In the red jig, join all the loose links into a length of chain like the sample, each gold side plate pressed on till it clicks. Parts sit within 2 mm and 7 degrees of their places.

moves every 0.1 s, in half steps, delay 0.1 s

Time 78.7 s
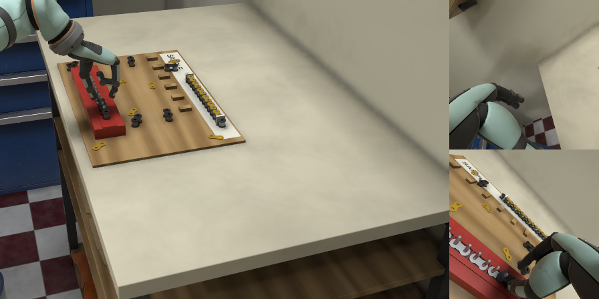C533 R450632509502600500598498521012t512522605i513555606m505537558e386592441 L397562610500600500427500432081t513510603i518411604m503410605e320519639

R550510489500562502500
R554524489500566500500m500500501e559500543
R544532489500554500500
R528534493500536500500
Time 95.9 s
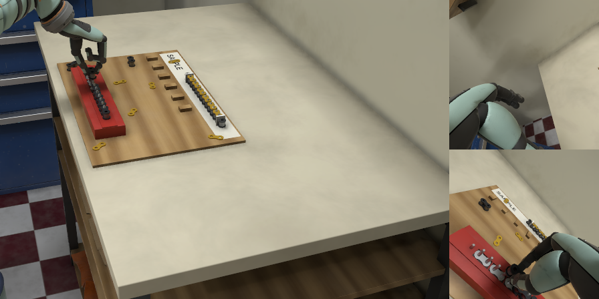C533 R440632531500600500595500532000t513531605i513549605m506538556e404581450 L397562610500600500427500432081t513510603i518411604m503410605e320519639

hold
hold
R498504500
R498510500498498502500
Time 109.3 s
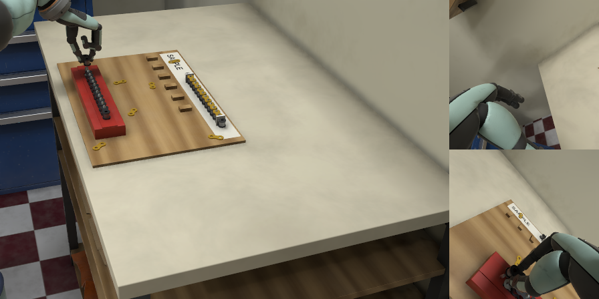C533 R435632546500600499594500534000t513529605i514547606m506537556e415584464 L397562610500600500427500432081t513510603i518411604m503410605e320519639

hold
R496506500500504500500
R496512500498508498500
R498518498
R498522498500502500500
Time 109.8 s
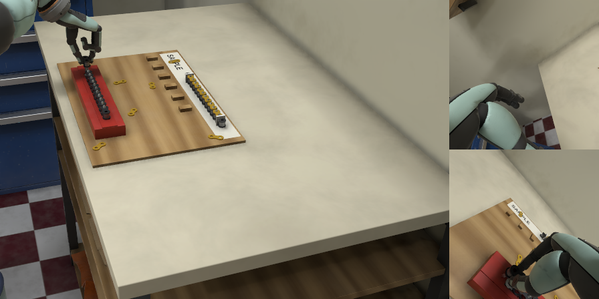C533 R435633546500600498595500531000t513529605i514547606m506537556e415586465 L397562610500600500427500432081t513510603i518411604m503410605e320519639

R496522500
R498516500
R498508500
hold
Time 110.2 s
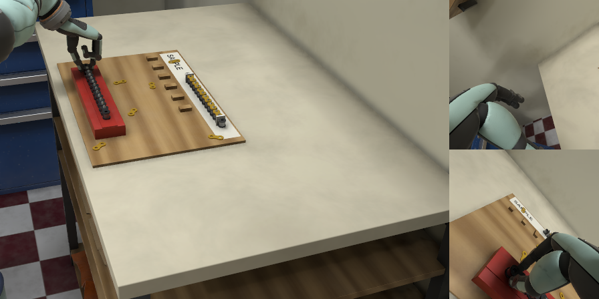C533 R435637546500600498595501530000t513529605i514547606m506537556e415589465 L397562610500600500427500432081t513510603i518411604m503410605e320519639

hold
R498502500t500503499i500497499
R498504500t500499500i500499500
Ri500501500
R498502500t500498500i500502500
R498498500t500498500i500503500
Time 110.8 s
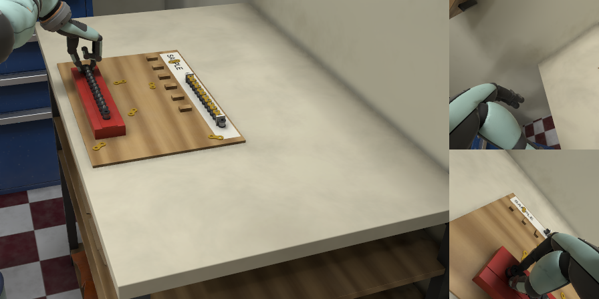C533 R435638546500600498595500530002t513528605i513547606m506537556e415589465 L397562610500600500427500432081t513510603i518411604m503410605e320519639

R498496500t500497500i499504500
R498490500t500495500i499508500m500500502
R498484500t500497500i499506500m500501503
R496478500
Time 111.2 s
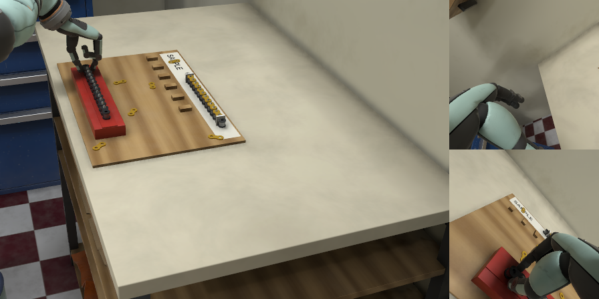C533 R435636546500600499595500530007t512525605i513551606m506537557e415588465 L397562610500600500427500432081t513510603i518411604m503410605e320519639

R496478498m500500502
R498486500m500500502
hold
hold
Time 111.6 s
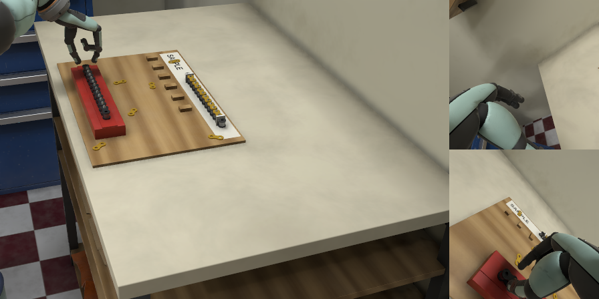C533 R435632546500600498595501530011t512523605i512555606m506537560e416585465 L397562610500600500427500432081t513510603i518411604m503410605e320519639

Rt500501500m500500501
hold
Rt500497501i500505501
Rt500486501i500516501m500499501
Rt500475501i500526500
Rt500471498i500528497
